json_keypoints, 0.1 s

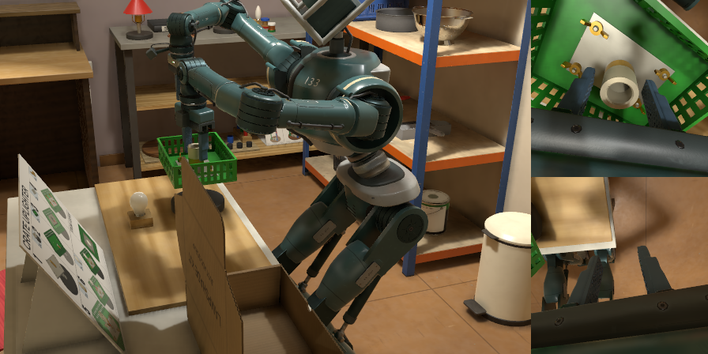R 379 -263 972, 1 0 -100, 11 -99 0, 44. L 413 4 909, 0 -2 -100, -33 94 -2, 58. Base. Camera 783 1568 1522, -31 -87 -39, -94 34 0
{"right": {"points": [378.0, -263.0, 1091.6, 375.6, -231.5, 971.6, 382.9, -294.7, 971.7]}, "left": {"points": [413.2, 6.6, 1029.4, 399.7, 40.8, 908.7, 425.8, -32.9, 910.3]}, "base": [0.0, 0.0, 0.000]}

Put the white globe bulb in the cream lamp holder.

{"right": {"points": [377.9, -263.1, 1091.8, 375.6, -231.6, 971.7, 382.8, -294.8, 971.9]}, "left": {"points": [413.4, 6.8, 1038.9, 400.1, 41.1, 918.2, 426.2, -32.6, 919.7]}}
